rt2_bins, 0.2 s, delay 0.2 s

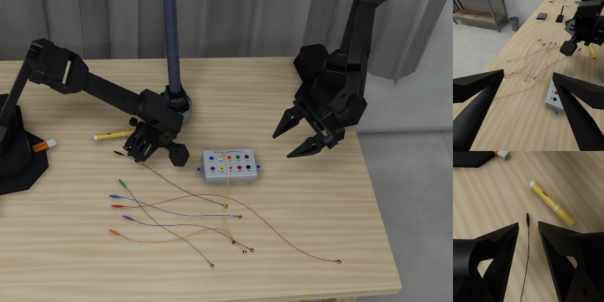R 124 -156 61, -41 -47 -79, -77 64 2, 26. L 327 179 217, 18 -84 -52, -98 -15 -9, 66. Camera 1126 -338 1402, -55 25 -80, 30 95 9

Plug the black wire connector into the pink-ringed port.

0 128 128 128 128 128 128 164 128 128 128 128 128 128 0
